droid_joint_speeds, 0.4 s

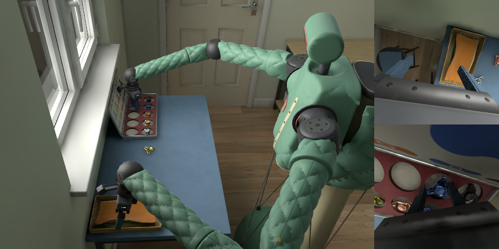R joints 79 42 -94 65 87 -75 -18, 952 -421 32, -1 0 -100, 66 -75 -1, 51. L joints 73 72 -74 111 73 -81 50, 748 475 212, 26 5 -97, 20 -98 0, 110. Torso joints 634. Base. Camera 427 1175 1217, 10 -77 -63, -99 -14 2

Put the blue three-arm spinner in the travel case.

[0.00, -0.01, 0.00, -0.01, 0.00, 0.00, -0.01, 0.40, 0.00, 0.00, 0.00, 0.00, 0.00, 0.00, 0.00, 0.00, 0.000, 0.000, 0.000, 0.000]
